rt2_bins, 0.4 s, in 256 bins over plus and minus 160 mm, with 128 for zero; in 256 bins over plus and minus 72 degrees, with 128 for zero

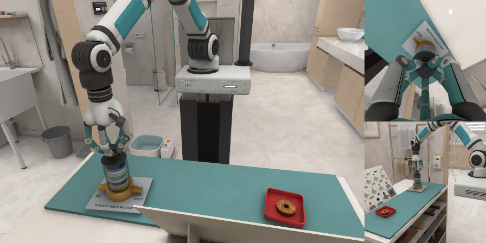R 634 -179 193, -1 0 -100, -3 -100 0, 30, tips 0 -22 146, 22 -7 145, 14 19 145, -13 19 145, -22 -7 145. Base. Camera 1131 152 553, -86 -21 -46, -22 98 -4

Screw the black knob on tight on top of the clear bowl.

0 128 128 128 128 127 47 231 128 128 128 128 128 128 128 128 128 128 128 128 128 128 128 128 128 128
